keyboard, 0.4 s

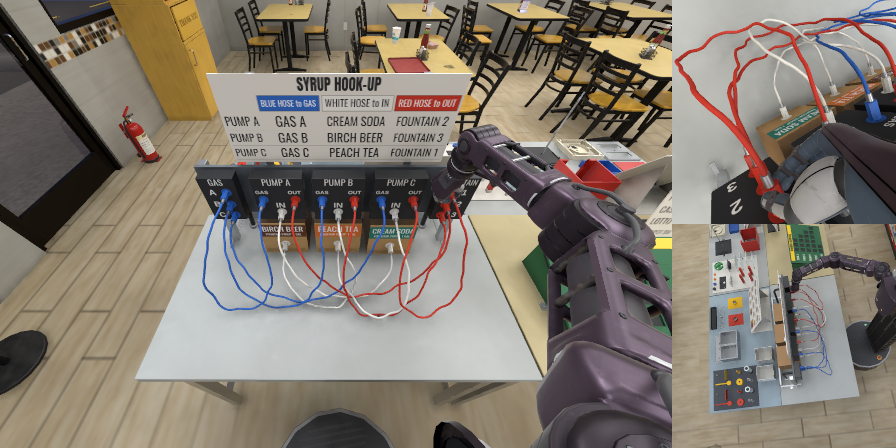R 315 475 520, 54 73 41, -76 63 -12, 10, tips 16 28 104, 16 51 106, 7 50 105, -9 36 47, -18 35 43. Base. Head -9 49. Camera 774, 0 75 66, 100 0 0

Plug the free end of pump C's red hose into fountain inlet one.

> d1 f1 s5 x10
